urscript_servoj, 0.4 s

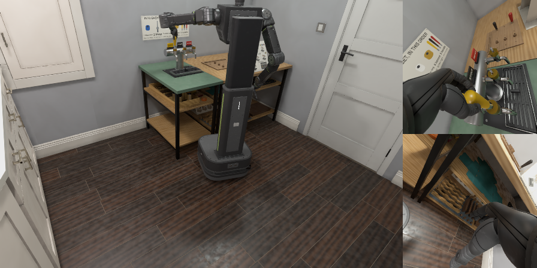R joints -40 13 0 83 1 -11 -2, 163 -299 660, -7 -19 -98, 99 13 -10, 81, tips 13 -10 103, 18 89 104, 3 90 105, -11 90 102, -24 88 86. L joints 68 65 -70 85 90 -54 -15, 575 352 1085, -2 1 -100, -85 52 2, 21, tips 14 -22 105, 20 -56 105, 4 -55 105, -8 -34 48, -18 -34 44. Torso joints 862. Base. Camera -1615 747 1515, 80 -25 -55, -27 -96 5
servoj([-0.6952, 0.2216, 0.0028, 1.4568, 0.0200, -0.2003, -0.0299]) # right
rq_move(0) # right
set_thumb([0.013, -0.010, 0.103]) # right
set_index([0.018, 0.089, 0.104]) # right
set_middle([0.003, 0.090, 0.105]) # right
set_ring([-0.011, 0.090, 0.102]) # right
set_little([-0.024, 0.088, 0.086]) # right
servoj([1.1920, 1.1356, -1.2299, 1.4918, 1.5670, -0.9486, -0.2663]) # left
rq_move(188) # left
set_thumb([0.014, -0.022, 0.105]) # left
set_index([0.020, -0.056, 0.105]) # left
set_middle([0.004, -0.055, 0.105]) # left
set_ring([-0.008, -0.034, 0.048]) # left
set_little([-0.018, -0.034, 0.044]) # left
set_torso([0.862])
set_base([0.000, 0.000, 0.0000])

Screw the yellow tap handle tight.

servoj([-0.6965, 0.2208, 0.0034, 1.4582, 0.0193, -0.2002, -0.0302]) # right
servoj([1.2018, 0.9658, -1.1355, 1.1158, 1.9196, -1.3029, -1.1593]) # left
rq_move(235) # left
set_thumb([0.015, -0.044, 0.097]) # left
set_index([0.018, -0.044, 0.102]) # left
set_middle([0.004, -0.045, 0.101]) # left
set_ring([-0.008, -0.035, 0.047]) # left
set_little([-0.018, -0.035, 0.043]) # left
set_base([0.000, 0.000, 0.0004])
